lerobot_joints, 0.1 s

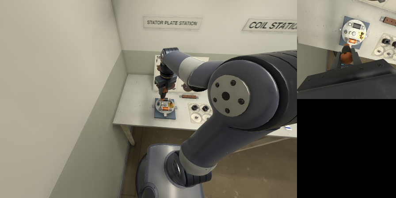R joints -17 15 92 0 74 -16, 420 110 1080, -1 0 -100, 53 -85 -1, 31. Torso joints 513. Base. Head 6 53. Camera 14 161 1531, 60 6 -79, 10 -100 0
{"j1.pos": -16.6, "j2.pos": 14.9, "j3.pos": 91.7, "j4.pos": 0.4, "j5.pos": 74.0, "j6.pos": -15.6, "grip.pos": 28, "t1.pos": 512.9, "forward.pos": 0.0, "left.pos": 0.0, "turn_left.pos": 0.0, "pan.pos": 5.6, "tilt.pos": 52.6}

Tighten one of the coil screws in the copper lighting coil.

{"j1.pos": -16.7, "j2.pos": 14.8, "j3.pos": 92.4, "j4.pos": -0.1, "j5.pos": 72.9, "j6.pos": 13.4, "grip.pos": 0, "t1.pos": 512.6, "forward.pos": 0.0, "left.pos": 0.1, "turn_left.pos": 0.0, "pan.pos": 5.5, "tilt.pos": 52.6}
